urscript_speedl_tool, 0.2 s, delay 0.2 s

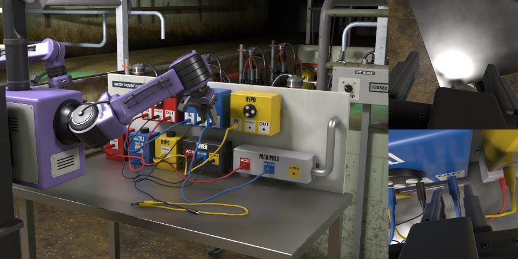R 53 379 1879, 30 82 49, 85 0 -53, 30. L -465 359 1951, 15 99 9, 55 0 -83, 94. Base. Camera 610, 0 22 98, 100 0 0

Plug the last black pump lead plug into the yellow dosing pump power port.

speedl(in_tool([-0.179, 0.072, -0.025, -0.59, -0.22, 0.91]), a=5) # right
rq_move(181) # right
speedl(in_tool([0.000, 0.000, 0.000, 0.00, 0.00, 0.00]), a=5) # left
rq_move(1) # left
set_base([0.000, 0.000, 0.00])
